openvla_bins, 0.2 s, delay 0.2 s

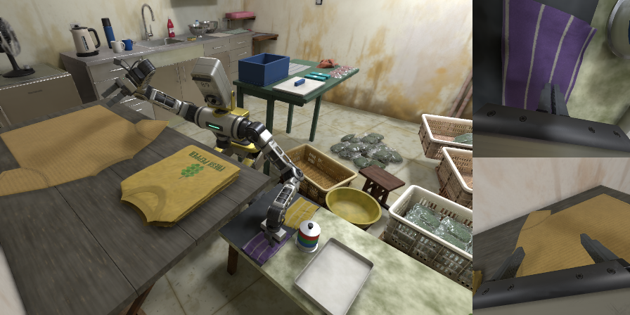R -537 -243 1018, -74 66 -12, -54 -47 69, 110. L 166 408 1146, 2 82 57, 69 40 -60, 4. Base. Camera 1003, -2 -83 -56

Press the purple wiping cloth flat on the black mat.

128 128 128 128 128 128 255 125 126 130 128 128 128 17 128 128 128
